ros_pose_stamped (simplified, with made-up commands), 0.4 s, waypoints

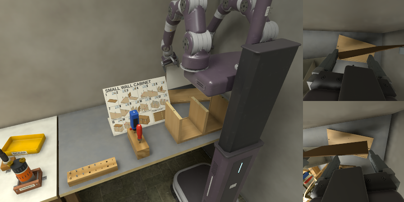R 531 -174 1073, -1 24 -97, 8 -97 -24, 92. L 517 80 1066, 30 -35 -89, -19 -93 31, 91. Base. Camera -622 667 1659, 77 -29 -57, -36 -93 -2
right_pose: {position: {x: 0.5309, y: -0.1738, z: 1.0726}, orientation: {x: -0.992, y: -0.038, z: -0.001, w: 0.119}}
right_gripper: {position: 0.0916}
left_pose: {position: {x: 0.5172, y: 0.0797, z: 1.0665}, orientation: {x: 0.969, y: -0.067, z: 0.167, w: 0.170}}
left_gripper: {position: 0.0914}
base: {forward: 0.0000, left: 0.0000, turn_left: 0.000}

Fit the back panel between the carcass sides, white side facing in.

right_pose: {position: {x: 0.5213, y: -0.1703, z: 1.0761}, orientation: {x: -0.991, y: -0.041, z: -0.002, w: 0.129}}
right_gripper: {position: 0.0903}
left_pose: {position: {x: 0.5099, y: 0.0745, z: 1.0716}, orientation: {x: 0.966, y: -0.070, z: 0.171, w: 0.180}}
left_gripper: {position: 0.0902}
base: {forward: -0.0994, left: -0.0067, turn_left: 0.000}
